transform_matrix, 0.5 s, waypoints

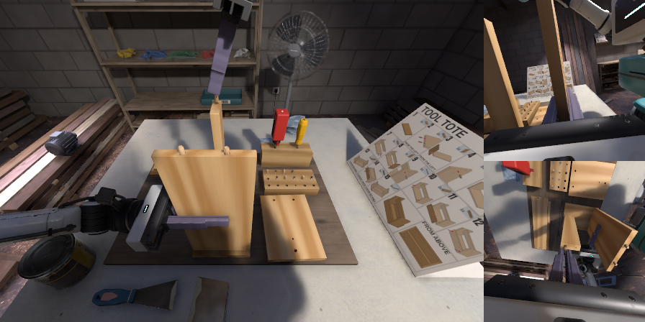R 513 52 393, 0 32 -95, -100 0 0, 6. L 354 38 188, -1 -100 1, -100 1 0, 15. Base. Head 0 43. Camera 153 0 528, 73 0 -68, 0 -100 0
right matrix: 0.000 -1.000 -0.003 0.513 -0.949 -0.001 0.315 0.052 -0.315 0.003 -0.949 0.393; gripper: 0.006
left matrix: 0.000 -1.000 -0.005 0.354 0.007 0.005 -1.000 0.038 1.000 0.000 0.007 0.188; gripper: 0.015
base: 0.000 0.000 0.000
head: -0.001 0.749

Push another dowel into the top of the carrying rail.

right matrix: 0.000 -1.000 -0.003 0.512 -0.949 -0.001 0.315 0.051 -0.315 0.003 -0.949 0.381; gripper: 0.000
left matrix: 0.000 -1.000 -0.004 0.354 0.005 0.004 -1.000 0.038 1.000 0.000 0.005 0.188; gripper: 0.000
head: 0.002 0.749
